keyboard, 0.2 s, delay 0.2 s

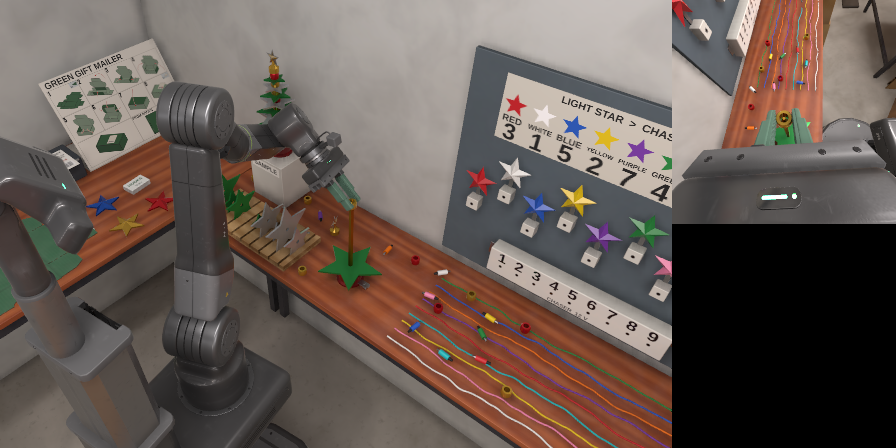R 32 848 995, 60 71 -36, -51 0 -86, 22. Base. Camera 1112, 0 68 73, 100 0 0

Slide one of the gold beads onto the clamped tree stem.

> f39 w1 x21
